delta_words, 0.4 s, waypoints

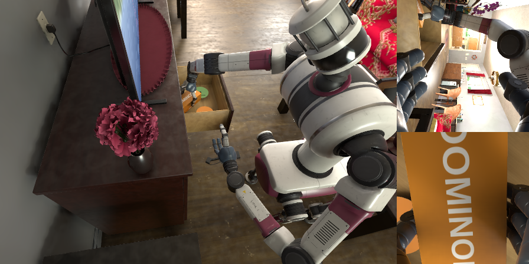R -31 1025 996, -18 96 -22, -77 0 64, 83, tips 0 -53 145, 23 48 147, 0 47 147, -23 47 147. L 138 790 555, -21 -1 98, -1 -100 -1, 90, tips 0 54 145, 23 -54 147, 0 -53 147, -23 -53 147. Camera 1117, 4 81 58, 100 -5 0

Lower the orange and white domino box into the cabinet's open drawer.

R left 12 down 23 tipleft 1 close 15t500532497i500482499m500482499r500482499 L right 0 tipaway 0 open 1t500501500i500500500m500499500r500499500
